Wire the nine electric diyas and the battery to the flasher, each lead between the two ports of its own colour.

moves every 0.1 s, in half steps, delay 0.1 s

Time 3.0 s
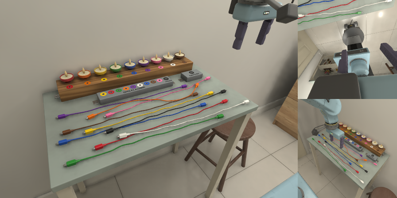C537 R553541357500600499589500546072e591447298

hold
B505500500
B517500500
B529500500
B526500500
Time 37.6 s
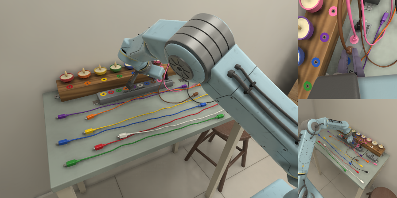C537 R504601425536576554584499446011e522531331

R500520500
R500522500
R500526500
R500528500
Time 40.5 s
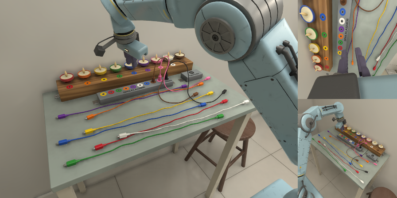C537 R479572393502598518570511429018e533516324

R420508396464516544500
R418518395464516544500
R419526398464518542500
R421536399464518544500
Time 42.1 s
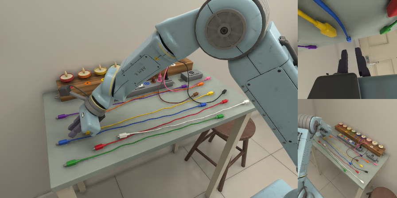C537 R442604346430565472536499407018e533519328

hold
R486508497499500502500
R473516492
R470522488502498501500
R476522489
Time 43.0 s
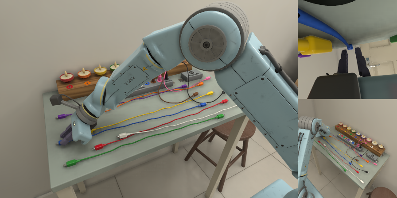C537 R435611344429564472537500407018e527525330

hold
hold
R500500500500500500482
hold
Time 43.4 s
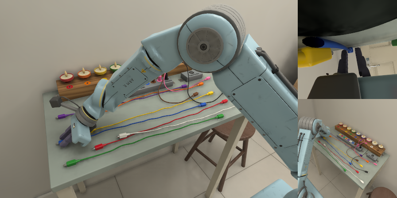C537 R435612344429564472537500407018e527525330

hold
hold
hold
hold
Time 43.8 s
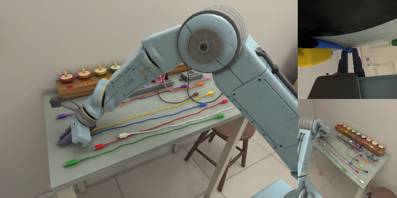C537 R435612344429564472537500407011e527525330

hold
hold
R502484501501500498500
R503466503504498495500
R508446507511494489500
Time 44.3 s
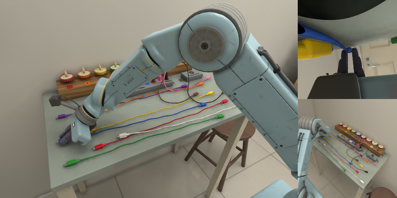C537 R435608344430566472537501407011e528524328

R516434515516492481500
R531422531522490472500
R543422545526488467500
R554426560529486464500
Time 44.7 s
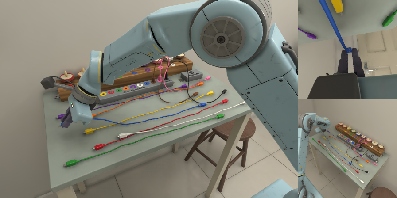C537 R441593350446581479546507411011e530517319

R564432572532486463500
R573442584532486461500
R579452591533484459500
R582466594534484457500
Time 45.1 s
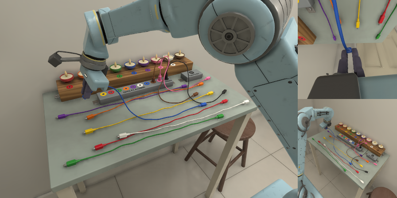C537 R454581365469595493556512418011e532515318

R584476599534484457500
R582488603534484457500
R584498605534484457500
R580510604534484457500
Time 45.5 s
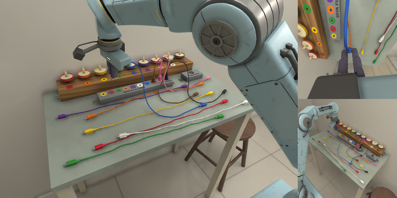C537 R474576390502598519571512430011e530518322

R579522606534482457500
R572538601533482459500
R568552595532484461500
R554558577528486468500
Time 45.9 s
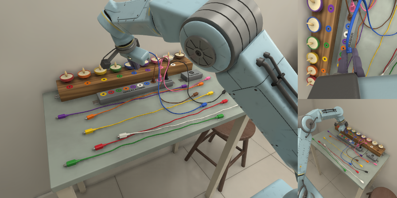C537 R489581409524588541580506441011e527522324

R540560558521490474500
R526556538513494484500
R515548523505496493500
R510532513
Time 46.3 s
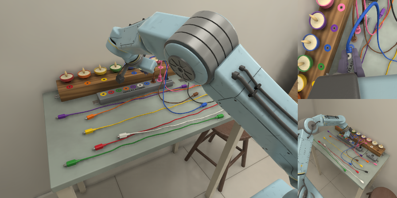C537 R496593420534577554584500446011e522529327

R504524506
R501516503
hold
hold
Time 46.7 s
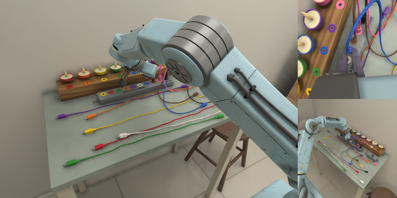C537 R497597422534577554585500447011e521532328

R501512498499500497500
R501524498
R499526497
R498520499
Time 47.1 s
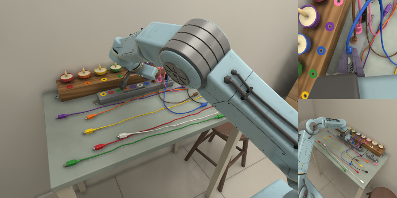C537 R497601421535577554585499447011e520533328

R500516500
R502518501
R500518500
R501526498
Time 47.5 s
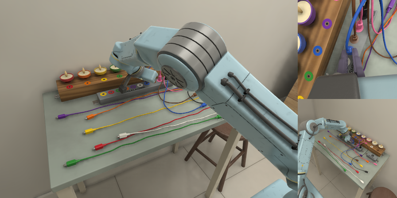C537 R497603421535576554585499447011e519534328

R503530499
R503532499
R503526499
R503524499
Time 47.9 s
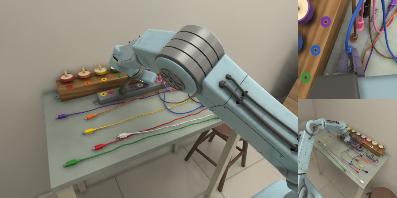C537 R497605421535576555585500447011e518535328

R503512499
R503500499
R503498499
hold
hold
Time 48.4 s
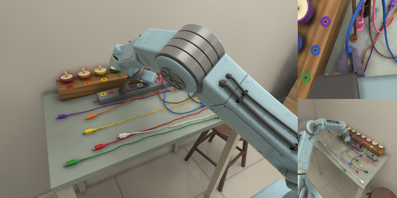C537 R497605421535577554585499447011e518535328

R503498499498502499510
R503498499499502497504
hold
hold
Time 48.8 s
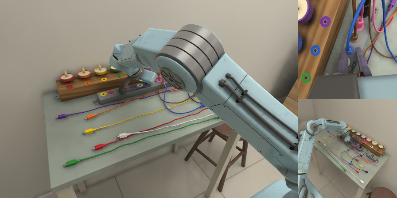C537 R497605421535577554584498447015e518535329

R503498499
hold
R498492495
R491482486500500500500
R484464475500500500503
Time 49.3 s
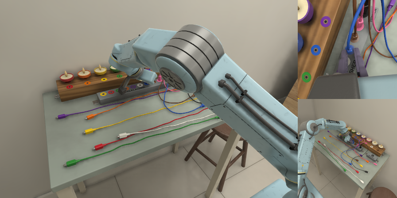C537 R496603420535577554584498446015e518535328

R478446468
R478428468493504508500
R481412467482510523500
R487408463474514535500
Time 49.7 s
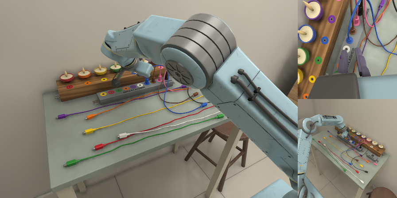C537 R492591414533580550583500445018e520530324

R490416449470516540500
R492434432467518541500
R491454417466518543500
R491476406466518543500
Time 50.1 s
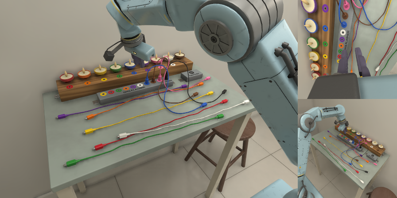C537 R490574399509597525573511432018e536514323

R495492402464518542500
R497506402464518542500
R499518403466520543500
R499528408466520543500
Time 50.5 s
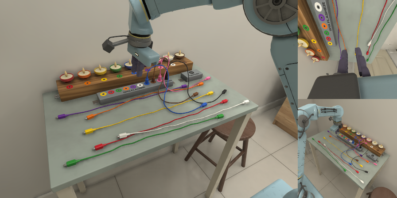C537 R489574378480598501558513420018e550502317

R498540411466518543500
R499552420466518543500
R499560431467516541500e537490521
R498568444468516537500e529500541
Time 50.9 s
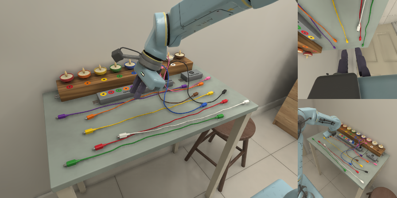C537 R488584361450585483544508410018e559498317

R497572458471516536500
R496572471475514531500
R498562484483510521500
R498550493490506513500
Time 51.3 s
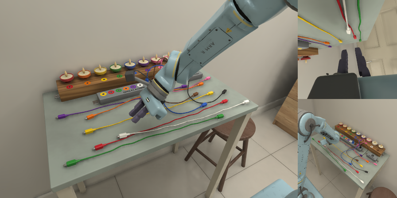C537 R488598354431568475534500406018e559501327

R497538497
R499526497
R499512497
hold
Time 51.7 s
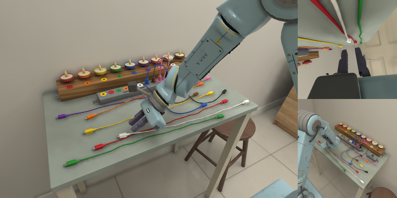C537 R487604353429565475533499405018e557504331

hold
R486508497500502500500
R472516494499504502500
R469522492499504502500
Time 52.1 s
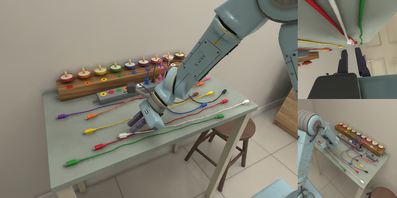C537 R485605353428565476532499405018e556505331

R474522494499504502500
R482520495
R490516498
R494514498
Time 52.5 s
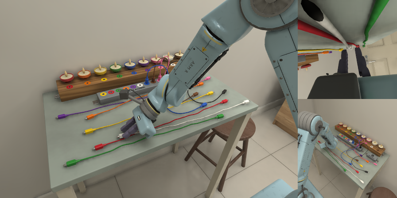C537 R480610352427564477530499404018e551508333

R496510499
R498504499
hold
hold
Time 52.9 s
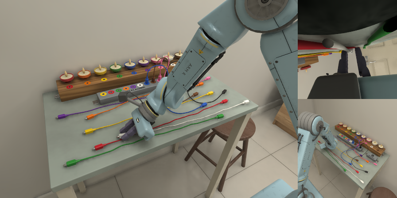C537 R480611351427564477530499405018e550509334

R500500500500500500482
hold
hold
hold
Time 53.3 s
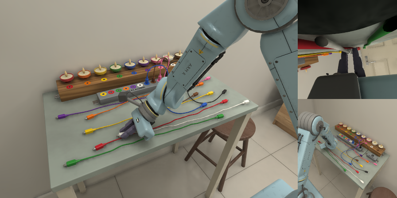C537 R480611351427564477530499405011e550509334

hold
hold
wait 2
R500486500503500499500
R500470500504498495500
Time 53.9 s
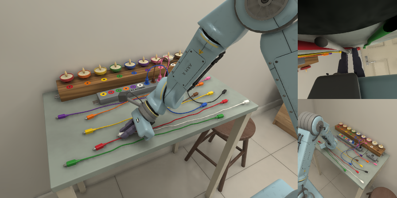C537 R480611352427565477530499405011e550509333

R500450504510494487500
R502440511518490477500
R505432521522488470500e506470434
R506434530523488468500e491480430
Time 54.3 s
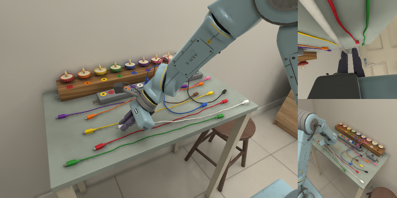C537 R480602353435573479534503406011e554504326

R505434536526486467500e480490436
R510436547526484465500e479498455
R512438558527484463500e476504474
R515446572530484460500
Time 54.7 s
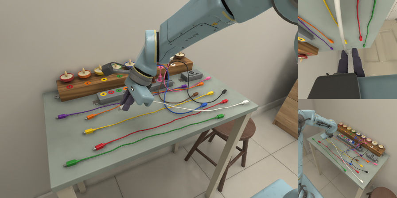C537 R481587360456589488546511412011e551501314

R514454580531484458500
R514466587531482458500
R514478591531482458500
R514490596531482458500
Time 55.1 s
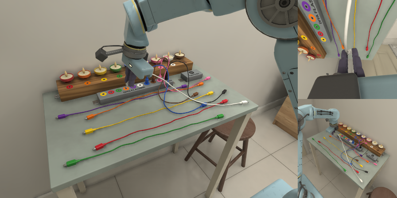C537 R484577377485599506560514422011e543505314

R512502595531482458500
R511516594533482459500
R508530591533482459500
R509548587531482458500
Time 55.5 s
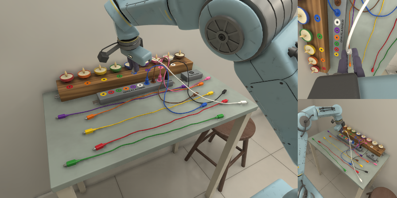C537 R487577398512595529574511433011e531516320

R509558576529482460500
R508560557523486468500
R507558537517490479500
R508550524509494488500
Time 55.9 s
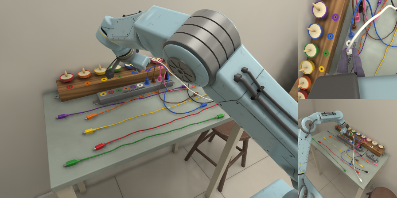C537 R489589415533579551584501445011e518532324

R505538515
R503526508
R503518503
R502508501
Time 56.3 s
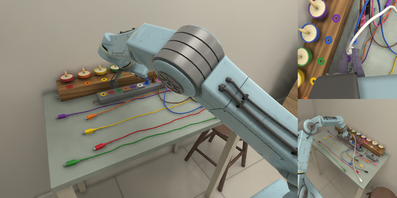C537 R490596418535577554585499447011e517535325

hold
hold
R498512499
R498522499
